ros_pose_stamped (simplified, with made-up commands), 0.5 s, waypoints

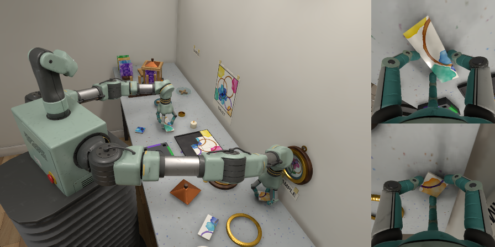R 563 -554 19, 0 0 -100, 52 -86 0, 50, tips 0 -31 146, 30 17 146, -31 17 146. L 634 127 20, 0 0 -100, 88 -48 0, 61, tips 0 41 147, 32 -20 146, -33 -20 146. Base. Camera -209 -696 876, 64 50 -59, 65 -76 6
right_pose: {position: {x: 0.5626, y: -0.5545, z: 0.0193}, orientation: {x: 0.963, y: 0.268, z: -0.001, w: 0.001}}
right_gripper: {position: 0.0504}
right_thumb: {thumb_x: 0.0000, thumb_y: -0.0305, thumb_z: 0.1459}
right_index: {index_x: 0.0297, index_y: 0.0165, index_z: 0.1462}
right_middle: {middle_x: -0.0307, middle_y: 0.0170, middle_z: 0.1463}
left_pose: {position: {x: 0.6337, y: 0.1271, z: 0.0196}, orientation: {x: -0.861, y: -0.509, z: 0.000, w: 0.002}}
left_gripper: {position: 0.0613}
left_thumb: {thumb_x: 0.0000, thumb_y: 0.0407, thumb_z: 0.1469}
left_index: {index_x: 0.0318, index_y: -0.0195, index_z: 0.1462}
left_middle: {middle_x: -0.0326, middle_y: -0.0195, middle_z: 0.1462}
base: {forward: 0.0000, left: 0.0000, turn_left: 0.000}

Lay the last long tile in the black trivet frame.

right_pose: {position: {x: 0.5560, y: -0.4990, z: 0.0880}, orientation: {x: 0.986, y: 0.166, z: 0.000, w: 0.000}}
right_gripper: {position: 0.0359}
right_thumb: {thumb_x: 0.0000, thumb_y: -0.0279, thumb_z: 0.1451}
right_index: {index_x: 0.0227, index_y: 0.0143, index_z: 0.1443}
right_middle: {middle_x: -0.0231, middle_y: 0.0134, middle_z: 0.1444}
left_pose: {position: {x: 0.6153, y: 0.1127, z: 0.0898}, orientation: {x: -0.883, y: -0.469, z: -0.001, w: 0.001}}
left_gripper: {position: 0.0463}
left_thumb: {thumb_x: 0.0000, thumb_y: 0.0327, thumb_z: 0.1456}
left_index: {index_x: 0.0308, index_y: -0.0135, index_z: 0.1452}
left_middle: {middle_x: -0.0298, middle_y: -0.0141, middle_z: 0.1453}
base: {forward: 0.0002, left: 0.0000, turn_left: 0.000}
